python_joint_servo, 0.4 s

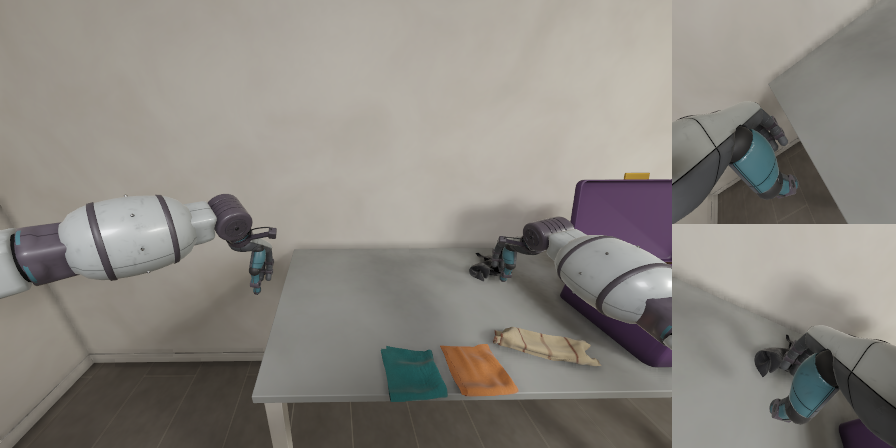R joints 92 50 -50 60 51 -56 23, 960 -586 893, 9 -2 -100, 96 -28 9, 56, tips 21 20 153, 29 96 155, 6 96 154. L joints 120 48 -94 95 69 -68 50, 827 221 944, -17 1 -99, -99 3 17, 56, tips 21 -20 153, 30 -96 154, 6 -97 154. Torso joints 407. Base. Head 0 24. Camera 238 0 1393, 91 0 -41, 0 -100 0
right.servo_j([1.602, 0.866, -0.879, 1.041, 0.892, -0.974, 0.402])
right.gripper.move(0.056)
right.move_thumb(0.021, 0.020, 0.153)
right.move_index(0.029, 0.096, 0.155)
right.move_middle(0.006, 0.096, 0.154)
left.servo_j([2.095, 0.838, -1.637, 1.662, 1.209, -1.187, 0.877])
left.gripper.move(0.056)
left.move_thumb(0.021, -0.020, 0.153)
left.move_index(0.030, -0.096, 0.154)
left.move_middle(0.006, -0.097, 0.154)
torso.move(0.407)
base.move(0.000, 0.000, 0.000)
head.move(0.000, 0.420)

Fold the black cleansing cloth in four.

right.servo_j([1.563, 0.888, -0.875, 1.101, 0.822, -0.912, 0.482])
right.gripper.move(0.047)
right.move_thumb(0.021, 0.024, 0.153)
right.move_index(0.029, 0.092, 0.155)
right.move_middle(0.006, 0.092, 0.154)
left.servo_j([2.095, 0.839, -1.637, 1.663, 1.208, -1.187, 0.878])
